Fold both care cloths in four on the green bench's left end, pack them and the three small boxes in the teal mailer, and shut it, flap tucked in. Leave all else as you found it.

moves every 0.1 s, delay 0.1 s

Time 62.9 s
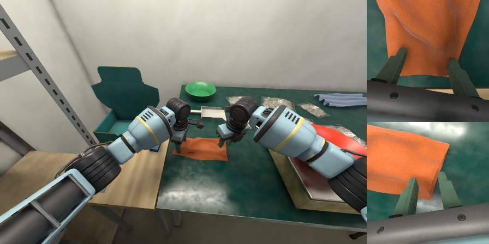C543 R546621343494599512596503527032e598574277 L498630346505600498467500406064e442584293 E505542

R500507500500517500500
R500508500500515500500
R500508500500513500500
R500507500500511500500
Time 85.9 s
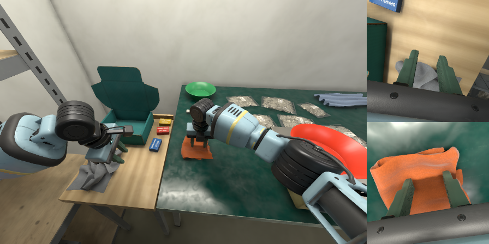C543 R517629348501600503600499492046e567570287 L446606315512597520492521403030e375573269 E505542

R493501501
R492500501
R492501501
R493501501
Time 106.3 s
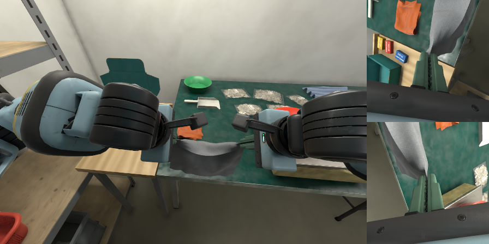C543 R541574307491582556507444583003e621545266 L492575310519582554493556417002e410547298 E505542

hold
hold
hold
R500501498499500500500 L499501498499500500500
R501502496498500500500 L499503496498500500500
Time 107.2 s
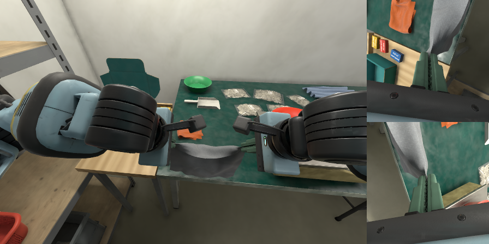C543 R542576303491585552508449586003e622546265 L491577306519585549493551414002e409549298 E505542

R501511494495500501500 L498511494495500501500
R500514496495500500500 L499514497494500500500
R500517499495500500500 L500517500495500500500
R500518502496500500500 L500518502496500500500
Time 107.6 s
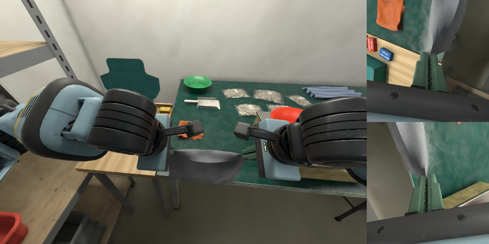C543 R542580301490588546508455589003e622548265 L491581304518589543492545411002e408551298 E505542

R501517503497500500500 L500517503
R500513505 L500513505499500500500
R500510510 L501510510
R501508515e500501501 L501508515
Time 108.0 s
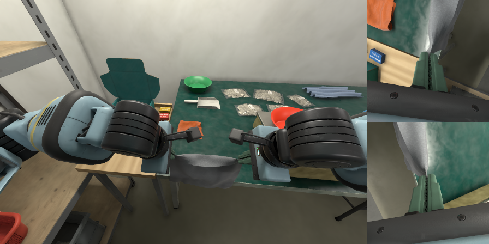C543 R542588303490590542508459591003e622552265 L491589306518590539492541409002e407556297 E505542

R502508518 L501507519501500500500
R502506521501500500500 L501507522
R502507521 L502507521501500500500
R502508520501500500500 L502507520501500500500
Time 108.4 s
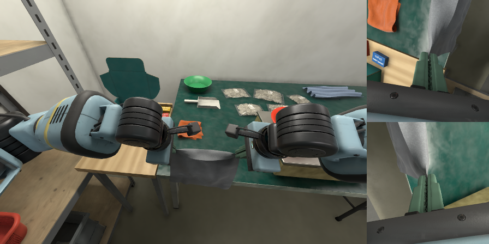C543 R543590310490590542508459591003e622552265 L491591313518590540492541409002e407557296 E505542

R502508518 L502507519
R501508517501500500500 L501508517501500500500
R501508517502500500500 L501508517e500500500
R501508517 L501508517502500500500
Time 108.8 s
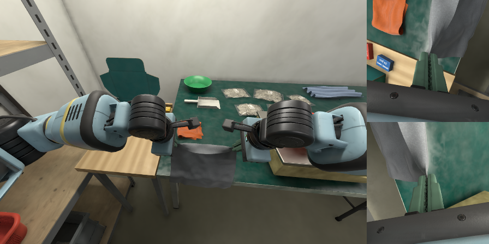C543 R544594319490590543508457590003e620555266 L492595323518590541492542410002e407559296 E505542

R502508517 L502508517
R502509517501500500500 L502508517
R502509517 L501508517501500500500
R501508516501500500500 L501509516
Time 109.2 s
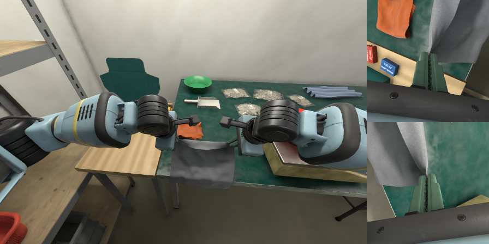C543 R545598327490589545508456589003e618557268 L493599330517589542492544411002e408560296 E505542

R501508516501500500500 L501509517501500499500
R502508517501500500500 L501508517
R502508517501500500500 L501508517501500500500
R501508517501500500500e495500504 L502508517
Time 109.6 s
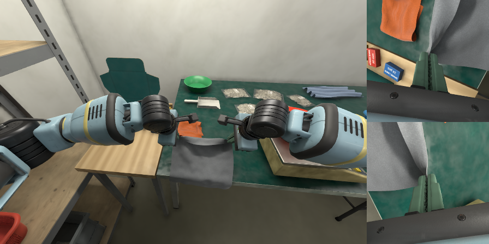C543 R545601335490588546508455589003e616559269 L493603338518588543492545411002e410562296 E505542

R501508517 L502508517501500500500
R502508517501500500500 L501507517
R502509516 L501508516501500500500
R501507516 L502507516
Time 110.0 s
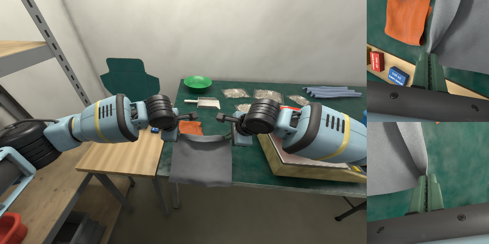C543 R546606342490588546508454589003e613560271 L494607345518588544492546411002e412563297 E505542

R501506515501500500500 L501507515
R501506514 L501506514
R501506512 L501505512
R502505510 L501504510501500500500
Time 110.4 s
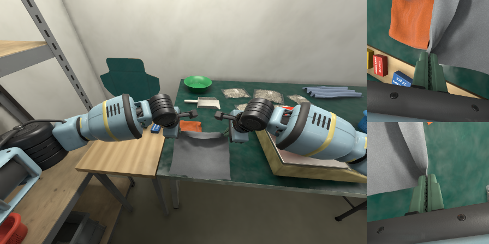C543 R546608349490588547508454588003e611562273 L495610352518588544492546412002e415565297 E505542

R501504509 L500503509
R500503507 L500503508
R500502505 L501502506
R501502504501500500500 L501502503
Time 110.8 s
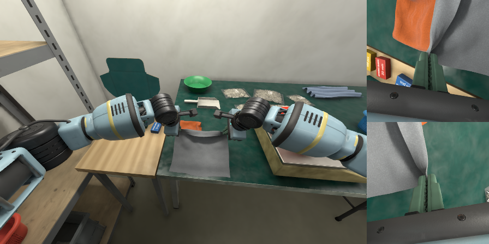C543 R547610352490588547508454588003e609562274 L495611355518588545492547412002e416565298 E505542

hold
L500500500
hold
hold
hold
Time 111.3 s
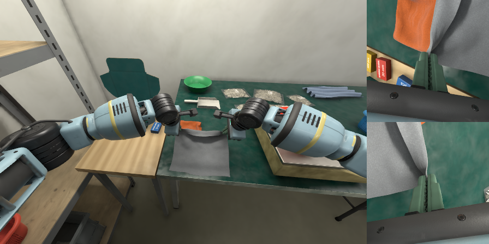C543 R547611353490587548508453588003e609563274 L495612356518588545492547412002e417565298 E505542

R500499499 L499499499501500500500
R499498496501500500500 L499499497502500500500
R499498493503500499500 L498499494503500500500
R499498491504500499500 L496498491503500499500
R499498489504500500500 L495498489504500499500e488499497
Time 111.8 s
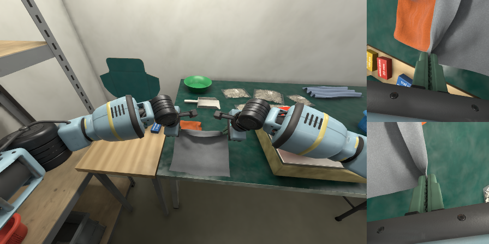C543 R547610351491586550508450586003e611563273 L495611354518586548492550414002e414566297 E505542

R499498487505500500500 L496498488505500500500
R499499486505500500500 L497499486505500500500
R499499485505500499500 L497499485505500499500
R499500485504500499500e508499494 L497500485504500500500
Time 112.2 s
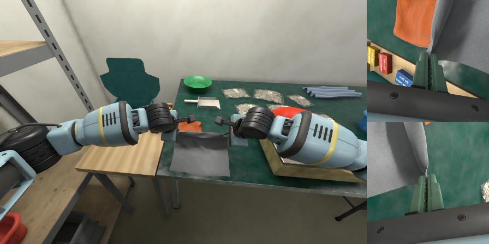C543 R546609346491582556508445583003e614564270 L493610349519583553492555417002e410566296 E505542

R498501485 L498501485502500500500
R499502484 L499503484
R498503484 L499503484
R498504484 L499505484
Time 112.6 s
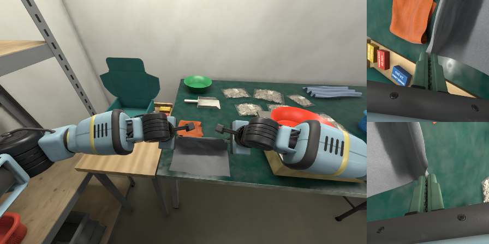C543 R546609338491580559507442581003e617564267 L492610341519580556493558419002e406568294 E505542

R499505484 L498505484
R499505485 L499505485
R499506485499500500500 L499506485499500500500e498501498
R499508485497500500500 L499508486497500501500
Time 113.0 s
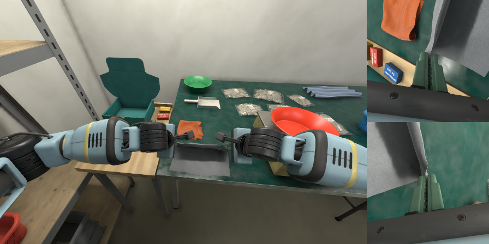C543 R545611331491581559507442581003e619565264 L491612334519580556493558419002e405569292 E505542

R499509486495500501500 L499509487495500501500
R499511487494500501500 L499512487494500500500
R499512488494500500500 L499512488494500500500
R499511490495500500500 L499511490495500501500
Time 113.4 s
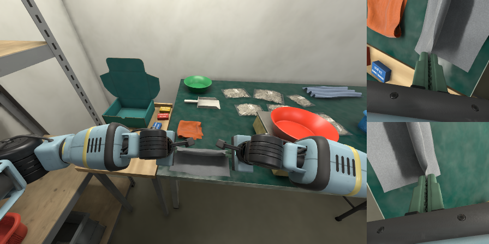C543 R545616325491585553508448585003e620567264 L491617329519585550492552415002e404571292 E505542

R499509492496500500500 L499510491496500501500
R499507494497500500500 L500507494497500500500
R499505496 L500505497
R500503498
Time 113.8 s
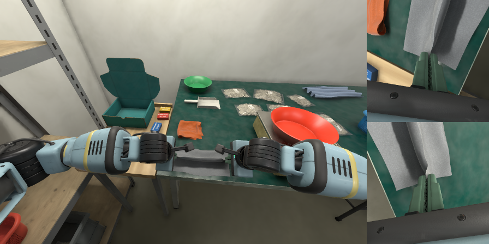C543 R544620322491587548508453588003e619568263 L491621325518587545492547412002e404573291 E505542

L499501499
hold
L500500500
hold
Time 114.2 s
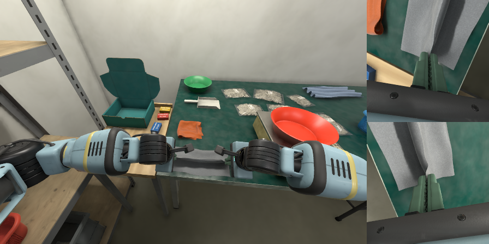C543 R544620322491587548508453588003e619568263 L490621325518587545492547412002e404573291 E505542

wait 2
R500500500498500500500 L500500500498500500500
R500500499496500501500 L500500499497500500500
R500500498495500501500 L500500498495500501500
R500500497494500500500 L499500498493500501500
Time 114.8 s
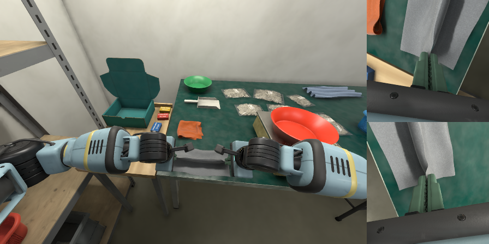C543 R544620321490589544508456590003e619568264 L490621325518589542492544411002e405572291 E505542

R499501497492500500500 L499501498491499501500
R499501496490500500500 L499501497490499501500
R499501496488500501500 L499501496489500501500
R499501496487500501500 L499502496487500501500
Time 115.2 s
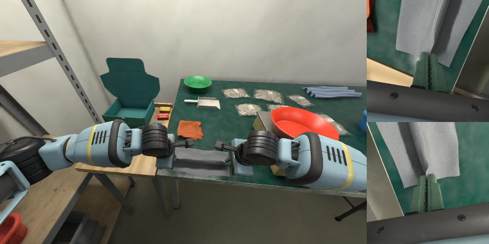C543 R544621320490593534508466594003e618567265 L490622324516593532492533406002e406571292 E505542

R499501496486500501500e493494509 L499502497486500502500
R499501496486500501500 L500502498487500502500e508495505
R499501497486500500500 L500502498487500502500
R500501497487500500500 L499501497486500501500
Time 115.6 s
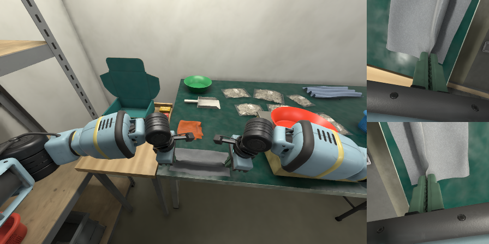C543 R543621318488599512509489599003e614565270 L490622322514599510491511401002e410570294 E505542

R500502498487500501500 L499502497486500501500
R500502498487500501500 L499502498487500502500
R500502498486500500500 L500502498487500502500
R500502498486500500500 L500502499487500502500
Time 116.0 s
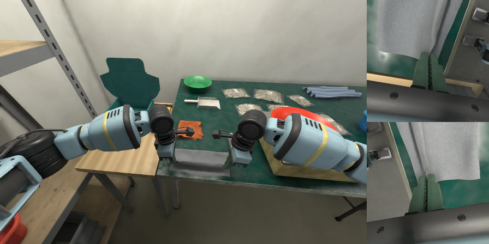C543 R543622317487599491509510599003e609565273 L489623321511599489491490401002e414570296 E505542

R500502499487500500500 L500503499487500502500
R500502499487500501500 L500503499487500502500
R500503500489500501500 L500503499489500502500
R500505500492500500500 L500505500492500501500
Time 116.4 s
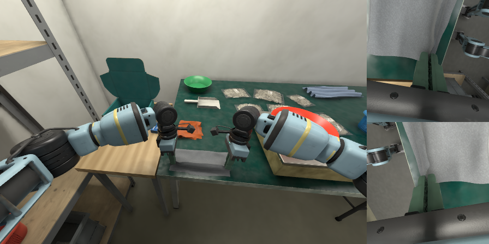C543 R543623316486595473508528596003e605566276 L489624321508595472491472404002e419571297 E505542

R500508503500500498500 L500508503501500501500
R500510505509499497500 L500510506509501501500
R500509503513499498500 L500509504513501500500
R501508501513500498500 L500507502513500500500
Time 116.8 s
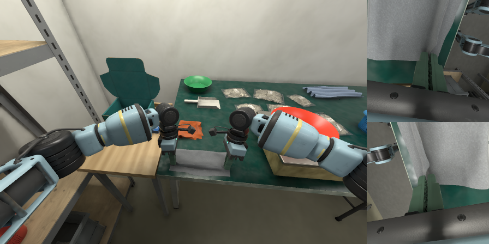C543 R543626318489596473508528596003e603568277 L489627322507596471491472404002e421572297 E505542

R501507500512500498500 L500506500512500500500
R500506500511500498500e509498494 L499507500511500500500e490499498
R500504501509500498500e507497496 L499506499509500501500
R500502500507500499500 L500503500507500500500
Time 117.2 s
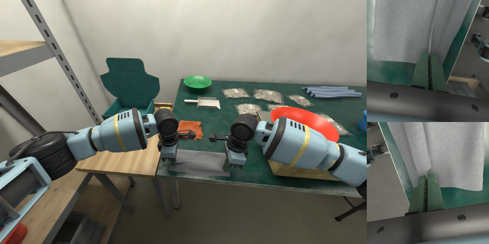C543 R543629318491599491509509599003e607568274 L490630322507599490491490401002e416572295 E505542

R500503500506500499500 L499503500506500500500
R500503500504500499500 L499503500504500500500
hold
hold
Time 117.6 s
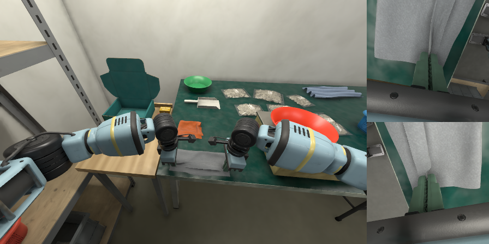C543 R543629318493600501509500600003e609567273 L490630322508600499491500400002e414572295 E505542

R500503500500500500510 L499503500500500501510
R500503499500500500508 L499503499500500501508
hold
R500502498499500500506 L499502498499500500504
